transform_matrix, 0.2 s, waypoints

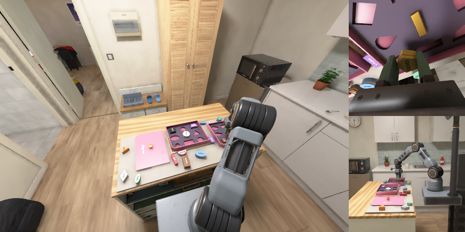R 437 -336 989, -1 1 -100, -32 -95 0, 37. Base. Camera 22 146 1581, 73 -18 -66, -24 -97 0
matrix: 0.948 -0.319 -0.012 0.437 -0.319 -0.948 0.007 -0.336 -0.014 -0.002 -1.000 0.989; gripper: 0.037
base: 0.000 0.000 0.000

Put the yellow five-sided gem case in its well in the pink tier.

matrix: 0.948 -0.319 -0.010 0.452 -0.319 -0.948 0.001 -0.388 -0.010 0.002 -1.000 0.988; gripper: 0.027
